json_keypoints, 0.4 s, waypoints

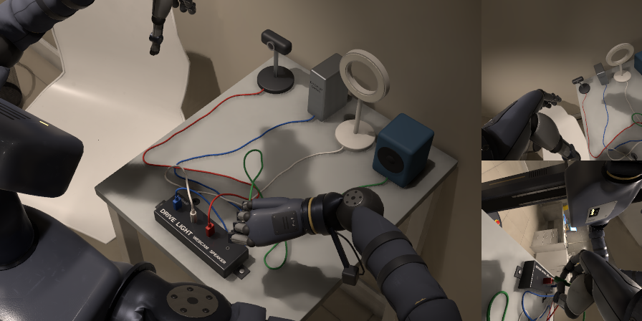R 371 -153 96, 27 67 -69, -77 58 27, 0, tips 18 35 106, 19 55 108, 7 45 62, -10 43 56, -22 42 51. L 546 58 337, 0 0 -100, -100 0 0, 96, tips 15 12 123, 21 -106 124, 4 -106 125, -13 -107 122, -28 -104 102. Camera -234 -465 1090, 57 30 -77, 43 -90 -2
{"right": {"points": [339.2, -233.4, 178.4, 378.8, -158.6, 92.7, 363.3, -146.8, 98.3], "thumb": [18.2, 34.8, 106.4], "index": [18.7, 55.2, 107.7], "middle": [6.6, 45.0, 62.5], "ring": [-10.5, 42.6, 55.9], "little": [-21.9, 41.7, 50.9]}, "left": {"points": [546.2, 58.3, 457.3, 488.1, 58.3, 337.3, 604.1, 58.3, 337.3], "thumb": [15.0, 12.0, 123.1], "index": [21.1, -105.6, 124.2], "middle": [4.0, -106.2, 125.3], "ring": [-12.6, -106.9, 121.5], "little": [-28.1, -104.4, 102.2]}}

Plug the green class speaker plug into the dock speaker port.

{"right": {"points": [333.7, -218.0, 143.2, 376.6, -121.3, 85.7, 357.7, -114.1, 87.3], "thumb": [18.3, 39.8, 103.5], "index": [19.1, 51.2, 105.8], "middle": [6.6, 44.8, 63.1], "ring": [-10.7, 42.9, 55.7], "little": [-21.4, 41.6, 51.2]}, "left": {"points": [546.2, 58.5, 457.0, 488.2, 58.5, 337.0, 604.2, 58.5, 337.0]}}
